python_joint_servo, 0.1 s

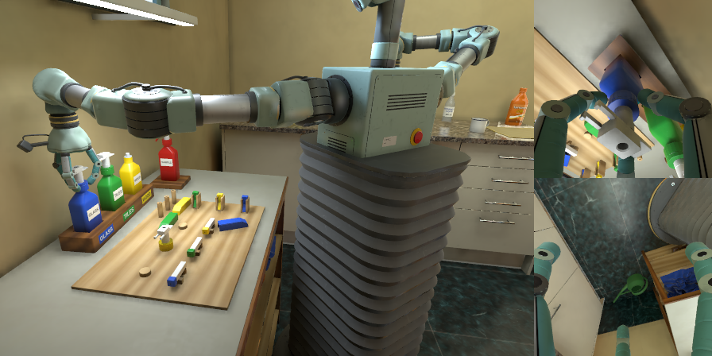R joints -1 115 15 127 -94 103 97, 306 -387 312, 0 0 -100, 0 100 0, 142, tips 0 -82 147, 71 41 147, -71 41 147. L joints 66 84 -56 57 -137 119 -28, 334 735 175, 0 -1 -100, 75 66 0, 39, tips 0 27 146, 21 -17 146, -26 -9 146. Torso joints 398. Base. Camera -569 703 494, 80 -48 -36, -51 -86 2
right.servo_j([-0.010, 2.011, 0.263, 2.212, -1.638, 1.805, 1.691])
right.gripper.move(0.142)
right.move_thumb(0.000, -0.082, 0.147)
right.move_index(0.071, 0.041, 0.147)
right.move_middle(-0.071, 0.041, 0.147)
left.servo_j([1.154, 1.474, -0.984, 0.995, -2.398, 2.086, -0.486])
left.gripper.move(0.039)
left.move_thumb(0.000, 0.027, 0.146)
left.move_index(0.021, -0.017, 0.146)
left.move_middle(-0.026, -0.009, 0.146)
torso.move(0.398)
base.move(0.000, 0.000, 0.000)

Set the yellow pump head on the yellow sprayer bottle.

left.servo_j([1.159, 1.474, -0.965, 0.997, -2.429, 2.117, -0.270])
left.gripper.move(0.070)
left.move_thumb(0.000, 0.043, 0.146)
left.move_index(0.038, -0.023, 0.146)
left.move_middle(-0.038, -0.021, 0.146)
